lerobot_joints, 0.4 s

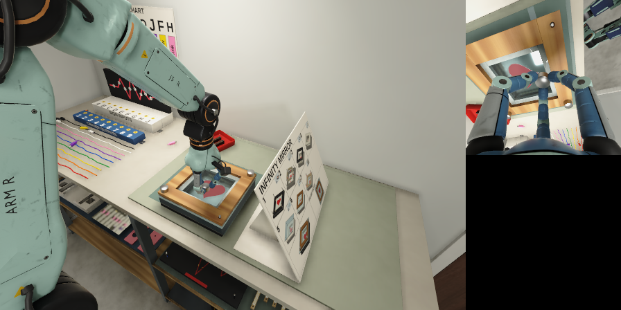R joints 32 8 120 7 44 -138, 322 -209 977, 0 0 -100, -18 98 0, 21, tips 0 -19 146, 15 8 146, -16 9 146. Torso joints 255. Base. Camera -141 -247 1445, 79 -7 -61, -7 -100 3
{"j1.pos": 32.5, "j2.pos": 8.4, "j3.pos": 119.5, "j4.pos": 6.8, "j5.pos": 44.5, "j6.pos": -137.5, "grip.pos": 14, "thumb_x.pos": 0.0, "thumb_y.pos": -19.1, "thumb_z.pos": 146.2, "index_x.pos": 15.5, "index_y.pos": 8.3, "index_z.pos": 145.7, "middle_x.pos": -15.7, "middle_y.pos": 8.9, "middle_z.pos": 145.9, "t1.pos": 254.7, "forward.pos": 0.0, "left.pos": 0.0, "turn_left.pos": 0.0}

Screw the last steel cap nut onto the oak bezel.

{"j1.pos": 42.5, "j2.pos": 6.1, "j3.pos": 125.2, "j4.pos": 7.8, "j5.pos": 42.8, "j6.pos": -165.1, "grip.pos": 4, "thumb_x.pos": 0.0, "thumb_y.pos": -8.5, "thumb_z.pos": 141.6, "index_x.pos": 4.0, "index_y.pos": 2.4, "index_z.pos": 140.0, "middle_x.pos": -3.7, "middle_y.pos": 1.3, "middle_z.pos": 139.1, "t1.pos": 254.7, "forward.pos": -0.1, "left.pos": -0.1, "turn_left.pos": 0.0}
